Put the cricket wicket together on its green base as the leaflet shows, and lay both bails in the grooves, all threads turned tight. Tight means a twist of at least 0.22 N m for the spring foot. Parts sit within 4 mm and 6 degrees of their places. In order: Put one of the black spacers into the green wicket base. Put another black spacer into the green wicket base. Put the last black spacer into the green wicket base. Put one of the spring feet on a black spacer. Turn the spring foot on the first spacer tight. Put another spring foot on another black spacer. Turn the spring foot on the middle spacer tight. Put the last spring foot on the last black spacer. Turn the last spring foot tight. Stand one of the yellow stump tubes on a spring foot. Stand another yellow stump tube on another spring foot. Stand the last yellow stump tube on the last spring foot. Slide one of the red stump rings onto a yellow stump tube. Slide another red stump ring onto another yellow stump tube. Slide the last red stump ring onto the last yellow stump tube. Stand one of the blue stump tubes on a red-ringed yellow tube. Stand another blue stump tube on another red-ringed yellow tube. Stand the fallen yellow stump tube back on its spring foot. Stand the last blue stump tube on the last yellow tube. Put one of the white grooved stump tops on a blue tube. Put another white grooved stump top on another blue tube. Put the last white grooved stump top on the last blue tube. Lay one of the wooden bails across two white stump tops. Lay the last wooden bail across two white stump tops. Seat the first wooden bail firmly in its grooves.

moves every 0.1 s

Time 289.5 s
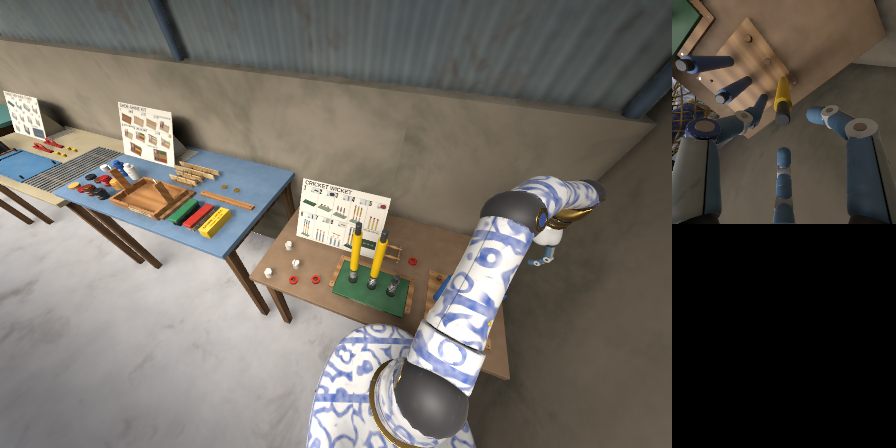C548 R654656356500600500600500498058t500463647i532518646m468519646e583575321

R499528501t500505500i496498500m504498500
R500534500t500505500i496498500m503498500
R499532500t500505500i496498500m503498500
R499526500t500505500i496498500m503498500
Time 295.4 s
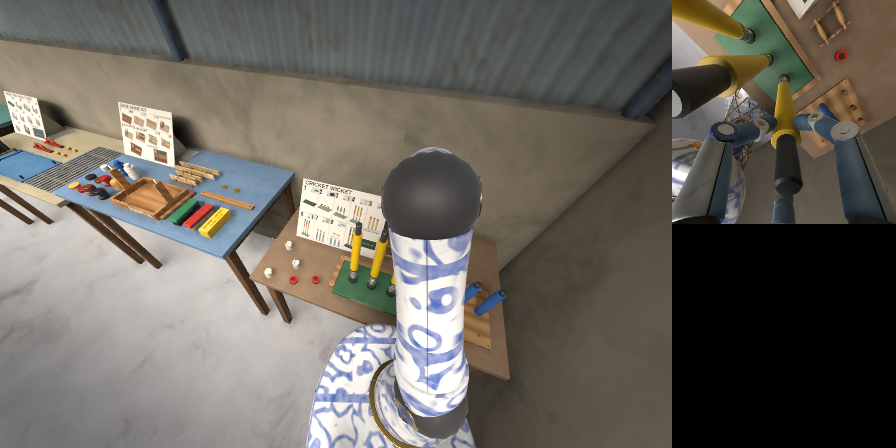C548 R560648353502600499600498499027t500482646i519511646m479512646e527540294

Rt500499500i501501500m499501500
Rt500499500i501501500m499501500
R501500500t500498500i502501500m498501500
Rt500488500i508505500m492505500
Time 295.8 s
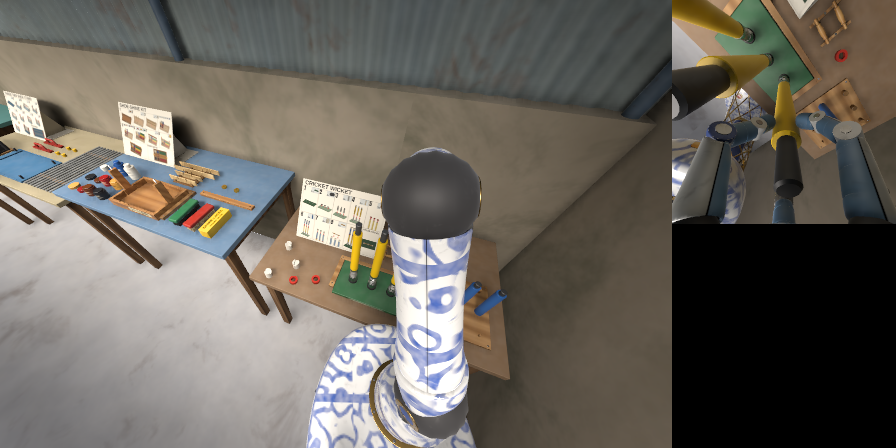C548 R560649353502600499600498499031t500480646i521512646m477513646e527540294

Rt500482500i513507500m487507500
Rt500485501i511506501m490506501
Rm495503501
R500499500t500497500
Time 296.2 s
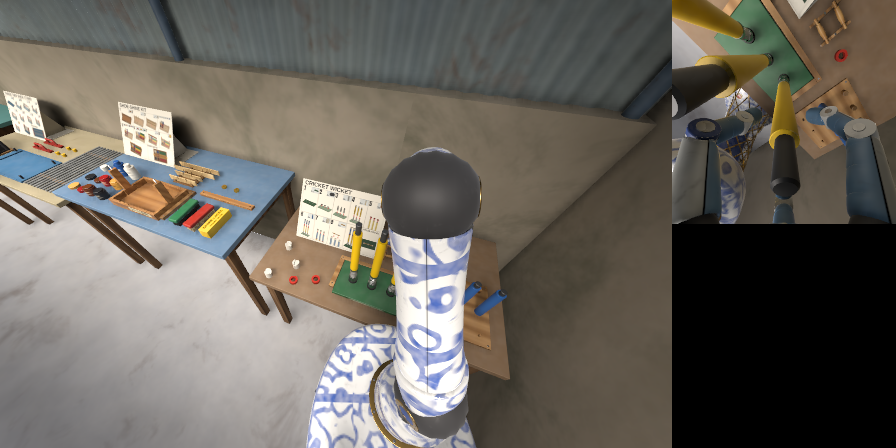C548 R560649353502600499600498499060t500463647i532519647m466520647e527540294

R500491500500500501500m501500500
R500481500501500502500t500499500
R500468500
R500458499e506491478
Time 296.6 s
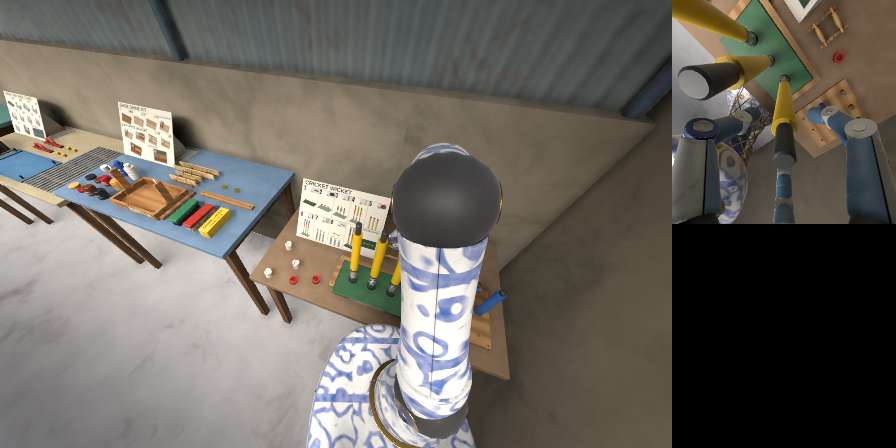C548 R560641353500600501600500499061t500462646i533519647m466520647e529538289

R500451501499495500500
R500450503499489500500
R501457510499484500500
R501469518500481500500
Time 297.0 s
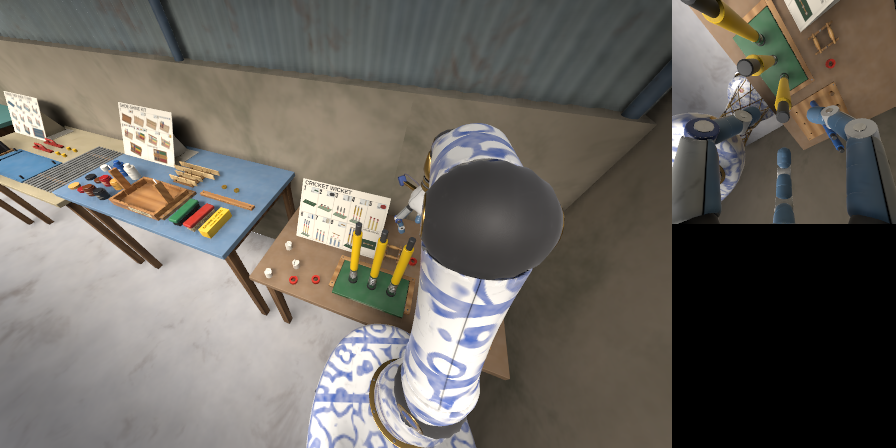C548 R560621355500600500599500512061t500461647i533519647m467520647e533535282

R501486529500479500500
R503501537500476500500
R507517541500471499500
R511529541500466500500
